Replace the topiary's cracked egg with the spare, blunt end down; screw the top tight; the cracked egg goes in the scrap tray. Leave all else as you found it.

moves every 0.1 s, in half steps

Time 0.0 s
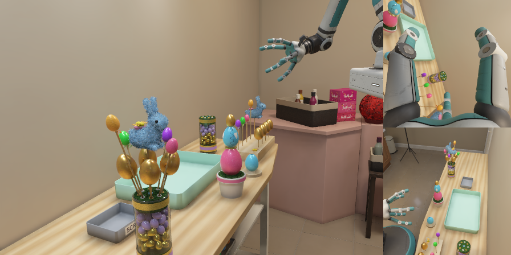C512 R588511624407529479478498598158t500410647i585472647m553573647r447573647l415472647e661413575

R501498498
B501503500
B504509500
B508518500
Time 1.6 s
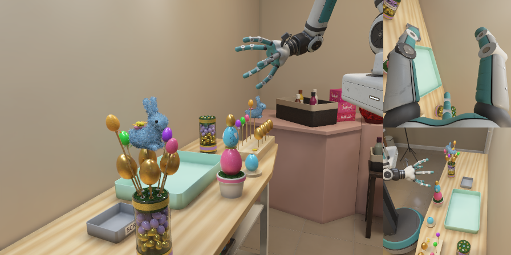C512 R551511558407529480478498598158t500410647i585472647m553573647r447573647l415472647e624413510

B519547500
B517540499
B514532499
B510524500
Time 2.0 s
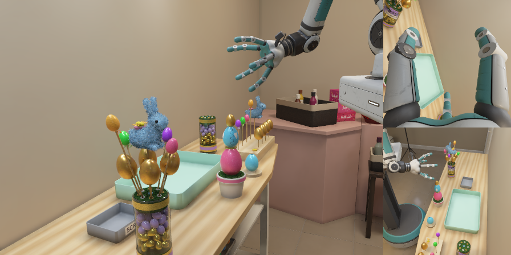C512 R541511540407530480478498598158t500410647i585472647m553573647r447573647l415472647e614413493

B506516501
hold
hold
hold
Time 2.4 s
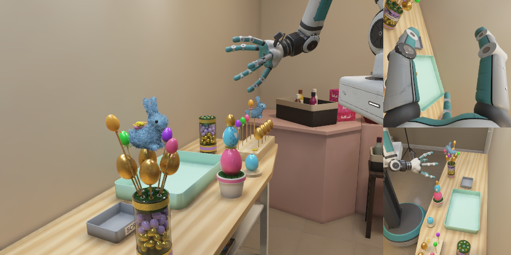C512 R540511538407529480478498598158t500410647i585472647m553573647r447573647l415472647e612413489

hold
hold
hold
hold
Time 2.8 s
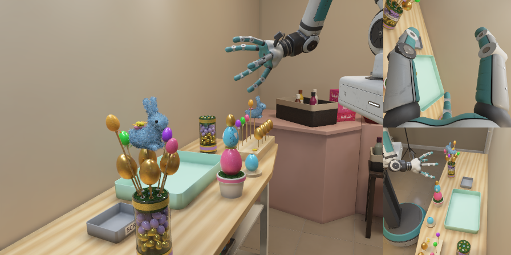C512 R540511538407529479478498598158t500410647i585472647m553573647r447573647l415472647e612413489

hold
hold
R497502496498496495500t500503500i497501500m498498500r502498500l503501500
R495506493496492487500t500506500i494502500m496495500r504495500l506502500
R489510490494486477500t500509500i491503500m495492500r505492500l509503500
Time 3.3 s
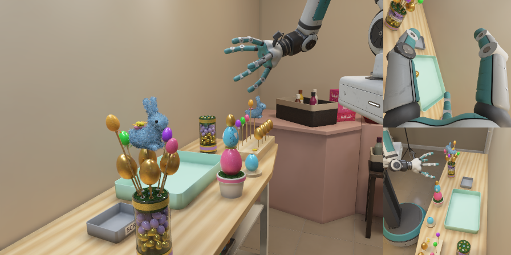C512 R539512537409533476475501597157t500413647i582473647m551570647r449570647l418473647e612413489

R488512489494484472500t500510500i490503500m494491500r506491500l510503500
R486514488496484469500t500509500i490503500m494491500r506491500l510503500
R486514488498486465500t500507500i490503500m494491500r506491500l510503500
R487514486500488466500t500505500i490503500m494491500r506491500l510503500
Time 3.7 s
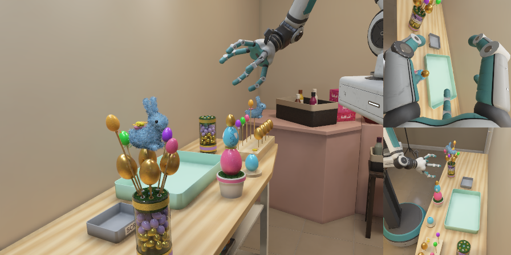C512 R536516534423553465465512593132t500425647i570477647m543559647r457559647l430477647e609413487

R485514485502488465500t500505500i490504500m493491500r507491500l510504500
R485516485505488464500t500506500i490504500m493491500r507491500l510504500
R485516485505490464500t500508500i490504500m493491500r507491500l510504500
R484514483507492465500t500508500i489503500m493491500r507491500l511503500
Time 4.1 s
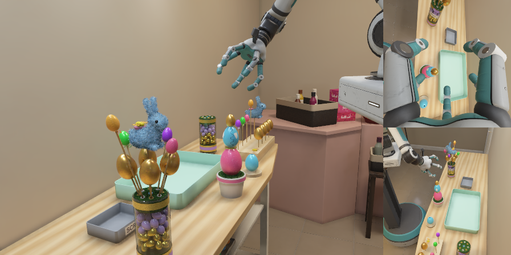C512 R534521531443572460462520590110t500432647i558481647m536549647r464549647l442481647e605412484

R484514483511494465500t500509500i489503500m493491500r507491500l511503500
R484516483516494465500t500509500i489503500m493491500r507491500l511503500
R484518483516494465500t500509500i489504500m493490500r507490500l511504500
R485518481517496468500t500509500i489504500m493490500r507490500l511504500
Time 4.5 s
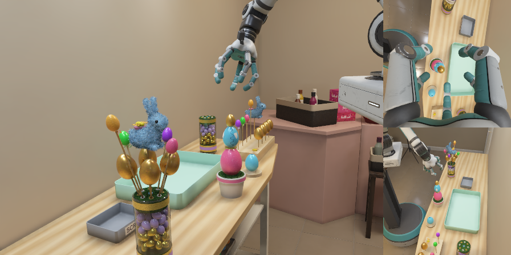C512 R530525528466588466463521591085t500443647i546485647m528538647r472538647l454485647e600412481

R482518482520496470500t500509500i488504500m493491500r507491500l512504500
R483518480524498472500t500510500i494502500m497495500r503495500l506502500
R486520479524498476500t500511500i495502500m498497500r502497500l505502500
R489516483521498482500t500511500
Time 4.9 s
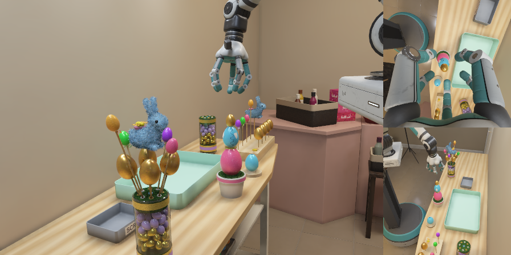C512 R527530524487597481465513593064t500455647i536488647m522530647r478530647l464488647e596412477

R491512486517498484500t500504499i493502498m496495498r504495498l507502498
R492512489517498489500t500511496i483505493m489485493r511485493l517505493
R492512489516498490500t500503500i500499500m500500499r500500499l500499500
R494508490513500493500t500506499i496501499m497496499r503497499l504501499
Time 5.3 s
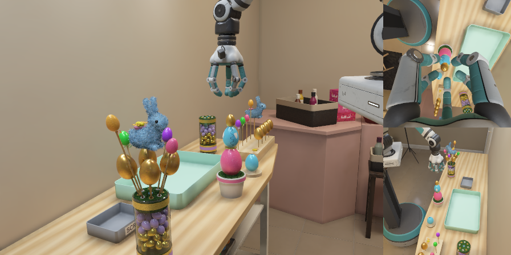C512 R525533522497600494464504593042t500466645i525492643m516521643r484521643l475492643e592412474

R496506491512500495500t500498501i509497503m506508503r494508503l491497503
R498504495t500499501
R501500498503500499500
hold
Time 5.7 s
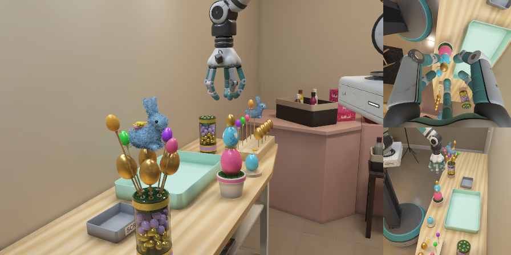C512 R524534521500600500464500593054t500464646i533489646m521528646r479528646l467489646e591412473

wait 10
R504498500
hold
hold
R503498499
hold
Rt500502499i499501500r500500501l501501500
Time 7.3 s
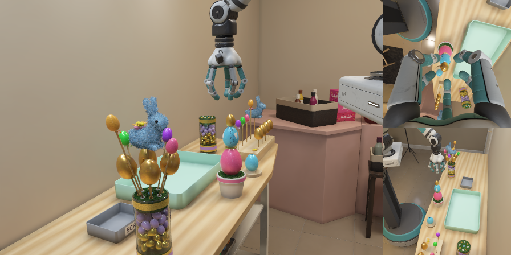C512 R524534521500600500464500593056t500464647i534489646m521529646r479529646l466489646e592412473

R505504503500508500500t500505499i496502500m498497500r502497500l504502500
R507510508500516500500t500505500
R511516514500524500500m498497500r503496500
R510520519500530500500t500501500i496501499m498497499r503497499l504501499
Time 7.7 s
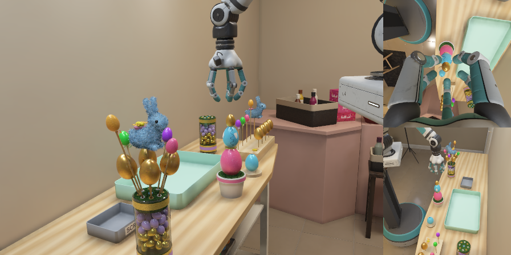C512 R525536523500600500475500597048t500469646i530490646m519527646r481527646l470490646e591413474

R512524520500534500500t500508497i488504496m493490496r508489496l512504496
R512526520500536500500t500499500i500500501m499499500r500499500l500500501
R512524520500536500500t500498501l498499501
R511524522500536500500i506498502
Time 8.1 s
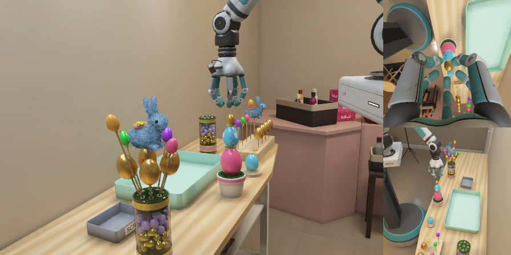C512 R527542526500600500498500600038t500472645i525492645m516522645r484521645l475492645e588415478

R512524520500538500500
R511526517500536500500m501501501
R511524514502532501500
R508522511502530501500
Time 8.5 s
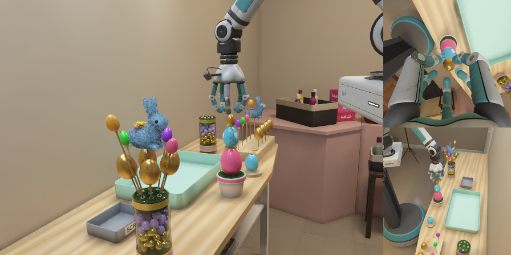C512 R529548531500600500529500596046t500469647i530491647m518525646r482524646l471491646e586417482

R506518505500522500500
R504514505500516500500
R504510502500514500500
R504510502500512500500
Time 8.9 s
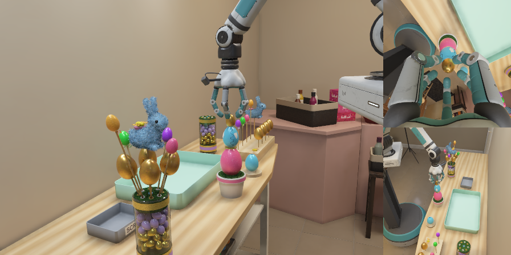C512 R530552532500600500543500590046t500469647i530491647m519525647r482524646l471491646e585419484

R504510502502510501500
R503510499502510501500
R503516499500508500500
R503520499500508500500
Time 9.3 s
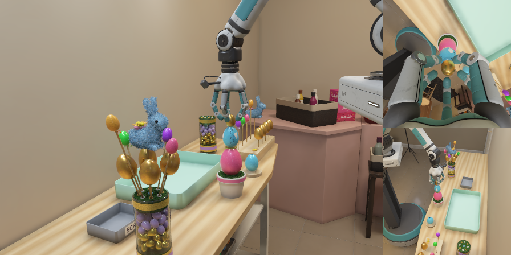C512 R530555533500600500549500587046t500469647i530491647m519525647r482524646l471491646e583420485

R503514499500518500500
R503502499500534500500
R503498499500564500500
R503498499500590500500
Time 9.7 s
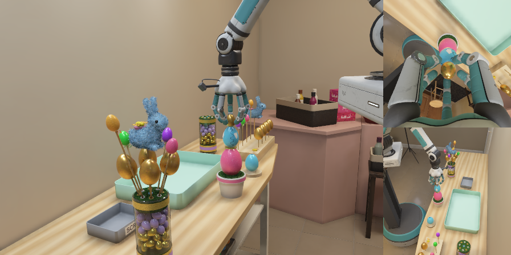C512 R530557533501600500572500569046t500469647i530491647m519525647r482524646l471491646e583421486

R500498500500600500500
R500498500502602501500
R503498499502602501500
R504498497500600500500
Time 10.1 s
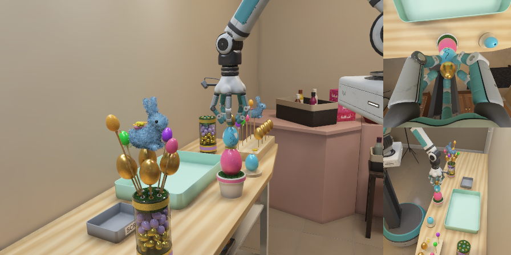C512 R530557533500600500600500509046t500469647i530491647m519525647r482524646l471491646e583421486

R503498499500582500500
R502498501500560500500
R502498501500536500500
R503498499500516500500
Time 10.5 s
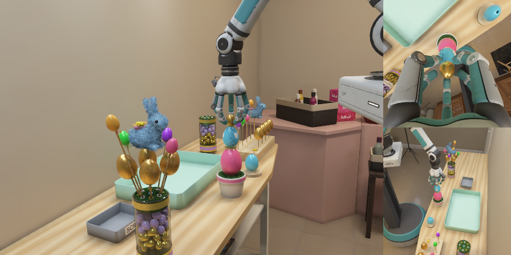C512 R530557533500600500589500454046t500469647i530491647m519525647r482524646l471491646e583421486

hold
hold
hold
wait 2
R501498503t500504500i497501500m498497500r502498500l503501500
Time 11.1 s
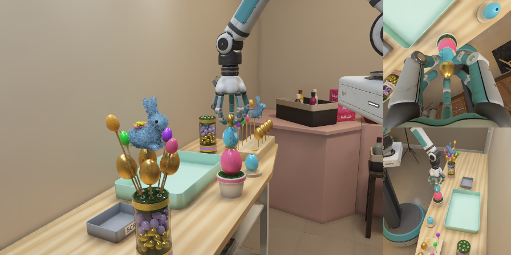C512 R530557533500600500587500451046t500469647i530491647m519525647r482524646l471491646e583421486

R500498504502498501500t500505500i495501500m497496500r503497500l504501500
Rt500505500m497496500
Rt500505500i495501500m497496500r503497500l504501500
Rt500505500i495502500m497496500r503496500l504502500
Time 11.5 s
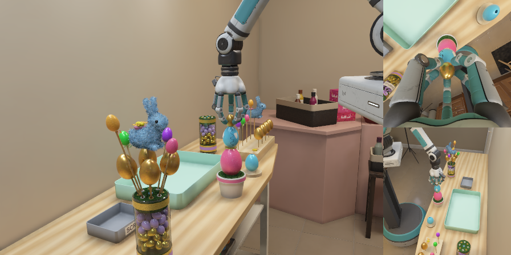C512 R530557533500600500588500452035t500475647i524492647m515521647r485521646l475492646e583421486

Rt500505500i495502500m497496500l504502500
Rt500505500i495502500m497496500r503496500l504502500
Rt500500499i495502500m499499500r499500500l505501500
Rt500505498i495502498m496494497r503495498l505501498
Rt500513493i484505491m489485490r510486491l516505491
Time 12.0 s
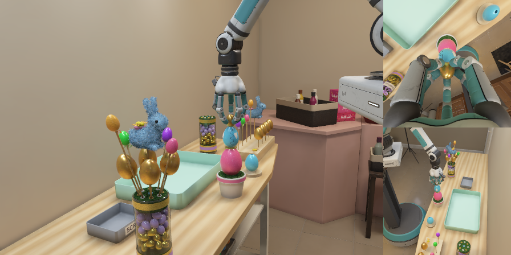C512 R530557533500600500588500452030t500478647i521493647m514519647r486519647l478493647e583421486

R503504499t500520489i475508482m483477482r517478483l525508483
R503508499499494502500t500521487i472509480m482475480r518476481l528509481
R503506499500464500500i473509481m482476481l527508482
R503506499500430500500t500520488i474508482
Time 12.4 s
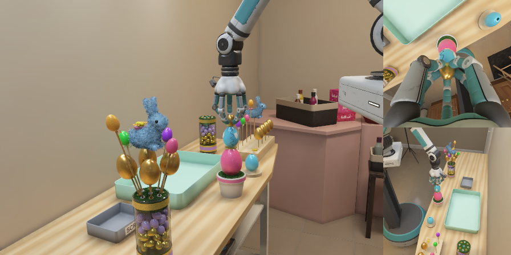C512 R530557533500600501595500469027t500480646i519494646m513517646r487518646l479494646e582421486

R501506498500408500500t500520489
R503506499500400500500
R503506499500396500500
R503506499500394500500
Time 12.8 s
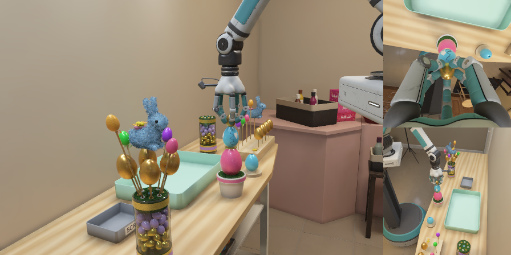C512 R530557533499600500594501534027t500480646i519494646m513517646r487518646l479494646e582421486

R503506499500396500500
R503506499500396500500
R502506501500394500500
R504506502500394500500
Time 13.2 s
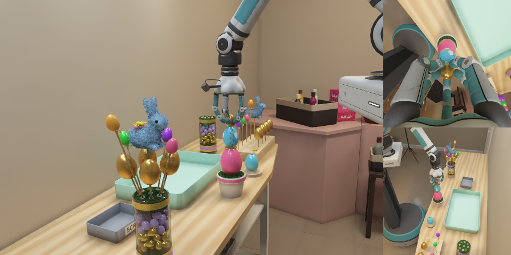C512 R530557533500600500533500595027t500480646i519494646m513517646r487518646l479494646e582421486

R504506502500396500500
R502506501500396500500
R502506501500396500500i474509482m482478482l527507482
R502506501500396500500
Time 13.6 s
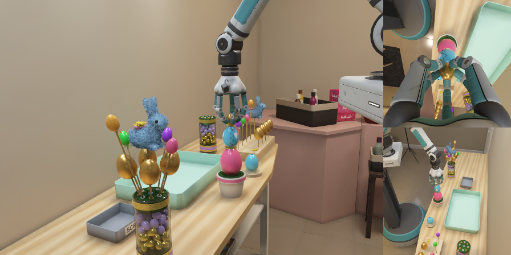C512 R530557533500600499456501590027t500480646i519494646m513517646r487518646l479494646e582421486

R502506501500396500500
R502506501500394500500
R502508501500394500500
R502508501500396500500
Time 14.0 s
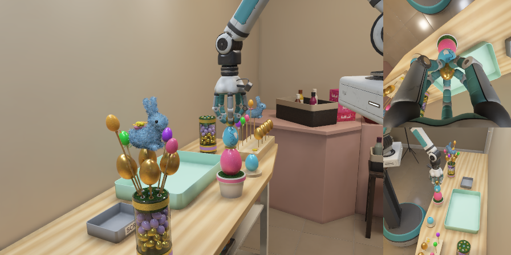C512 R530557533500600500405501532027t500480646i519494646m513517646r487518646l479494646e582421486

R503508499500396500500
R501508498500396500500
R500508500500396500500
R500508500500394500500
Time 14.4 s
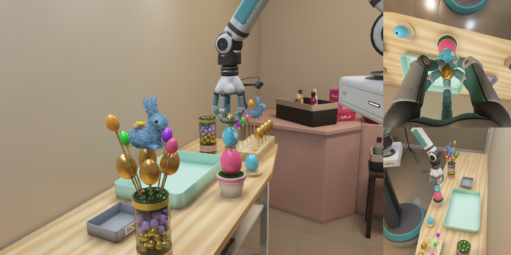C512 R530557533501600500411501455027t500480646i519494646m513517646r487518646l479494646e582421486

R502508501500394500500
R503508499500396500500
R501508498500398500500
R500508500500410500500
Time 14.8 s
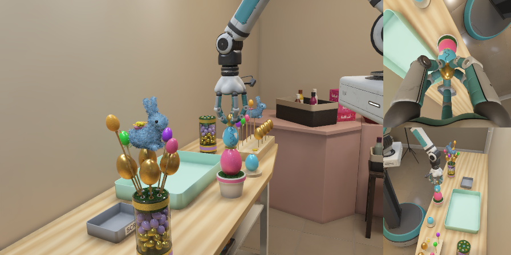C512 R530557533500600501459501409027t500480646i519494646m513517646r487518646l480494646e582421486

R500508500500428500500
R501508498500456500500
Rm481478482r518478482
hold
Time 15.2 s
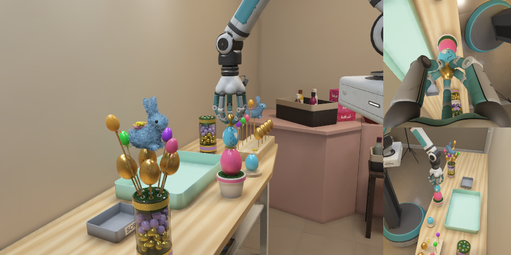C512 R530557533500600501493501400027t500480646i519494646m513517646r487518646l480494646e582421486

hold
Rt500511494i485505491m489487491r511487491l516504491
R501508498500502500500t500501499i498501499m499499499r501499499l502500499
Rt500499500i501500500m500501500r499500500l499500500
Rr499500500
Rt500499500m500501500r499500500
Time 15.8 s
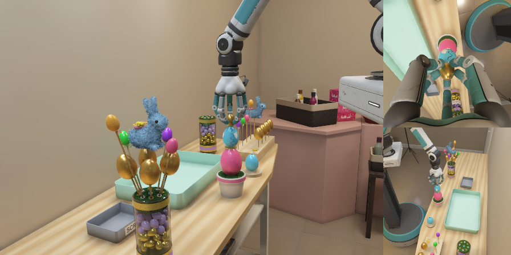C512 R530557533500600501492501400030t500478646i521493646m514519646r486519646l478493646e582421486

R501504498498506499500i500500499r500501500l499500500
R501502498500538500500t500496500i503499500m502503500r498504500l496498500
R502500501500570500500t500493500i507498500m503505500r497505500l493497500
R503498499500590500500i507498500m503505500l495498500
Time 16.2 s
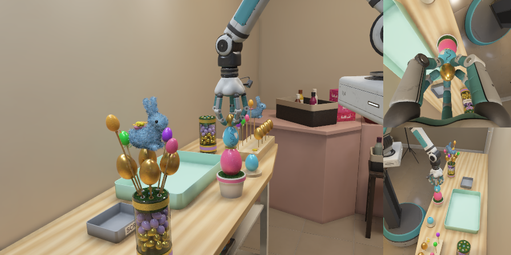C512 R530558533501600500465501406037t500474646i524492646m516521646r484522646l475492646e582422487

R503498499500600500500t500497500i505499500m502503500
R503498499500602500500i501499500m500501500
R503498499500602500500
R503498499500604500500
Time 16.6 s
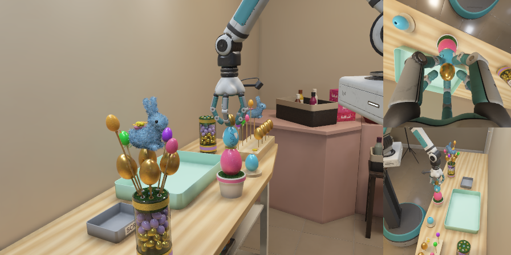C512 R530558533501600500410501457043t500470646i528491646m517524646r482524646l472491646e582422487

R503500499500604500500
R503500499502602501500
R500498500502602501500
R501498498500604500500
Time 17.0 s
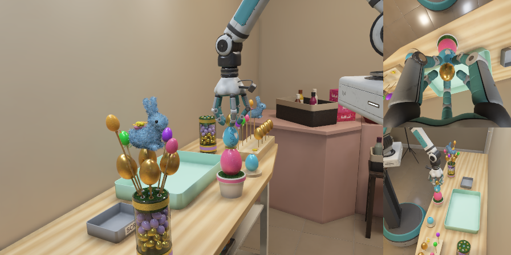C512 R530558533501600500406500534043t500471646i528490646m517524646r482524646l472491646e582422487

R503498499500604500500
R503498499499602502500
R503498499499602502500
R503498499500604500500
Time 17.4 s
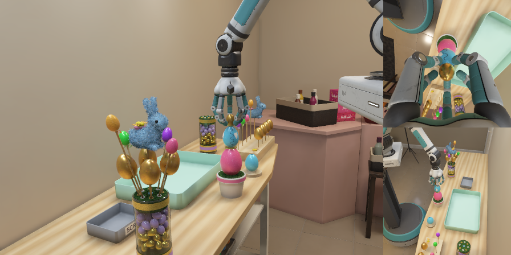C512 R530558533500600499458501591043t500471646i528490646m517524646r482524646l472491646e582422487

R502500501500604500500
R502500501500602500500
R503498499500602500500
R503498499500604500500
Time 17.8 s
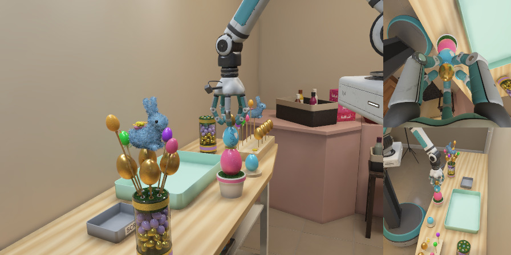C512 R530558533500600499535501594043t500471646i528490646m517524646r482524646l472491646e582422487

R503498499500604500500
R503498499500602500500
R501498498500602500500
R501498498500602500500
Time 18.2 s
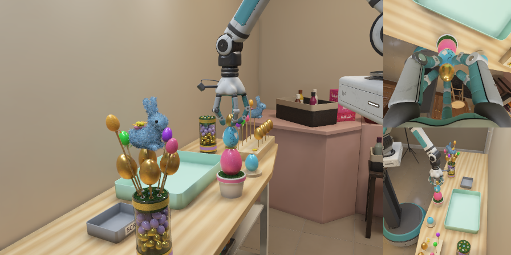C512 R530558533500600499591500541043t500471646i528490646m517524646r482524646l472491646e582422487

R503498499502604501500
R503498499502602501500
R503498499500588500500
R503498499500570500500
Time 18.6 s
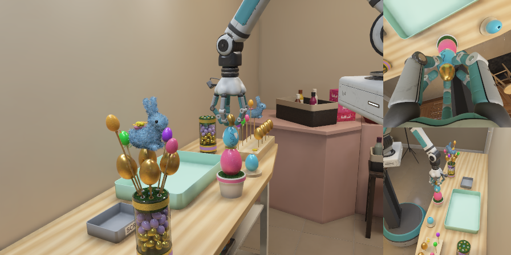C512 R530558533499600500595501468043t500471646i528490646m517524646r482524646l472491646e582421486

R503500499500544500500
R501498498500518500500
hold
R503498499
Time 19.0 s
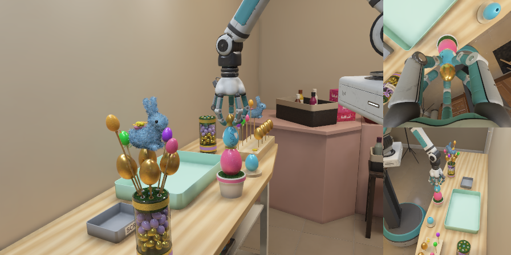C512 R530558533500600500586500450043t500471646i528490646m517524646r482524646l472491646e582421486

hold
hold
R503492499t500501500m500499500
R503488499500498500500t500505500i496502500m498496500r502497500l504501500
hold
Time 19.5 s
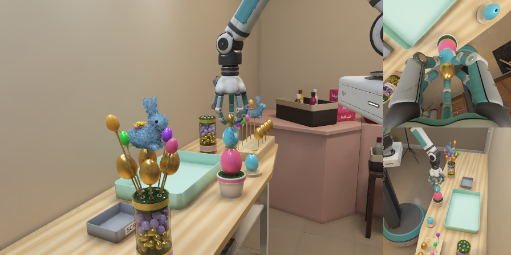C512 R530557533500600500587500450040t500473646i527491646m517522646r483523646l473492646e583421486

R502496501t500505500m497496500
Rt500505500i496501500m497496500r502497500l504501500
Rt500505500i496501500m497496500r502497500l504501500
Rt500505500i496501500m497496500l504501500
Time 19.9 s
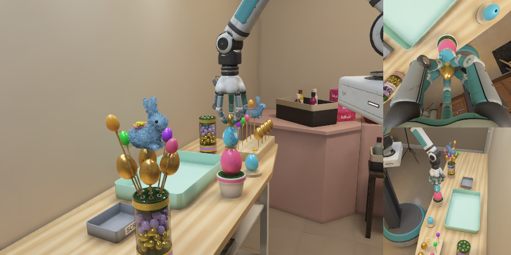C512 R530557534500600500587500451031t500478647i522493646m514519647r485520646l477493646e583421486

Rt500499500i496501500m499500500r502497500l504501500
R503502499i496502500m500500499r500501500l499500500
R503504499500494500500t500505498i496501498m496495497r502497498l504501498
R503504499500466500500t500512495i489504494m491488493r507490494l513504494
R503504499500434500500t500517492i481506488m486481488r513483489l521507488
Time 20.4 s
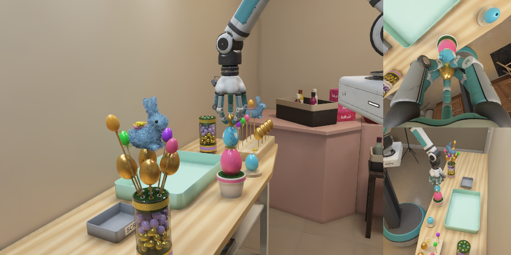C512 R530557534500600500592500460029t500479647i520494646m513518646r485520646l478493646e583421486

R504502497500412500500t500517491i479506487m486480487r514482488l522508487
R504502497500402500500t500517491
R503502499500400500500
R503502499498398499500
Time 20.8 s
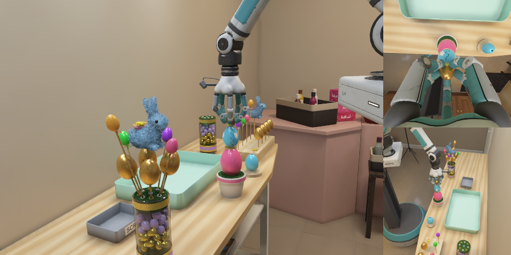C512 R530557533499600500596501529027t500479647i519494646m512517646r486519646l479493646e583421486

R504502500498398499500
R504502500500398500500
R504502500500398500500
R504502500500398500500
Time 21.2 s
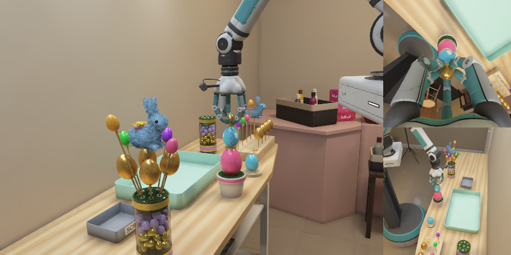C512 R530557533500600500548501588027t500479647i519494646m512517646r486519646l479493646e582421486

R504502500500398500500
R503502499500398500500
R502502501500398500500
R504502502500398500500i480505489
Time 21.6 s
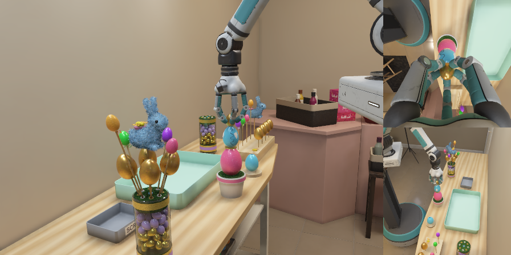C512 R530557533500600499483501599027t500479647i519494646m512517646r486519646l479493646e582421486

R504502502500398500500
R503504499500398500500
R503504499500398500500
R502504501500398500500
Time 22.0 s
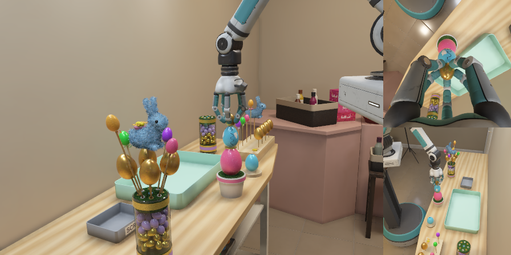C512 R530557533500600499414501551027t500479647i520494646m513517646r486519645l479493646e582421486

R502504501502398501500
R502504501502398501500
R502504501500398500500r513484489l520509488
R502504501500398500500
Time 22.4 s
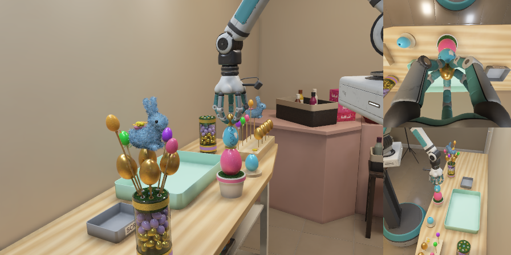C512 R530557533500600500401500486027t500479647i520494646m513517646r486519645l479493646e582421486

R502504501500398500500
R500504500500398500500
R500504500502398501500
R501504498502402501500
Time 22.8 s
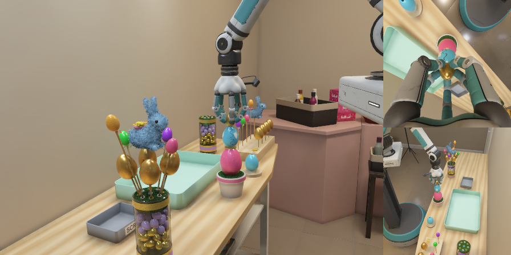C512 R530557534500600500447500415027t500480647i520494646m513517646r487519646l479494646e582421486

R501504498500416500500
R500504500500434500500
R500504500500462500500
hold
